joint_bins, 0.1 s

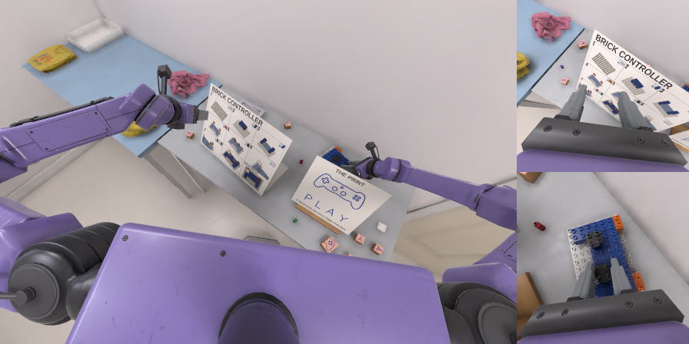R joints 84 63 52 88 111 15 -40, 542 -334 51, 46 35 -82, 62 -79 1, 30. L joints 117 82 61 135 39 69 37, 500 269 330, 66 -8 -74, -12 -99 0, 58. Torso joints 833. Base. Head 8 64. Camera 110 10 768, 43 6 -90, 14 -99 0

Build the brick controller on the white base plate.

127 128 130 127 129 129 126 0 128 128 128 128 128 128 128 158 128 128 128 128 128 128
